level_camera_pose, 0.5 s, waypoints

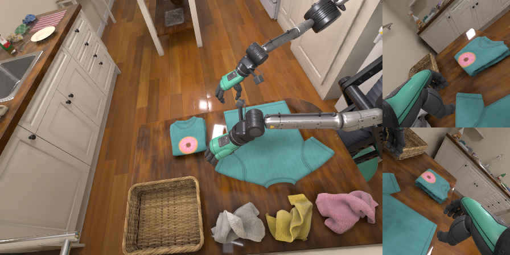R 40 644 560, 0 100 0, -100 0 -7, 45, tips 15 17 125, 21 77 125, 4 78 125, -12 78 122, -28 83 109. L -20 650 304, 0 100 0, 100 0 7, 46, tips 15 -17 124, 21 -77 125, 4 -78 125, -12 -79 122, -28 -80 109. Base. Camera 1556, -17 82 55, 98 20 0
R510661390500600500400500493045t500500500i500500500m500500500r500500500l500500500 L495662326500600500600500507046t500500500i500500500m500500500r500500500l500500500 B500500500

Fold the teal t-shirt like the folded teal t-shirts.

R510679390500600500400500493047t500499500i500501500m500501500l500498500 L495680326501600500600499507046l500499500
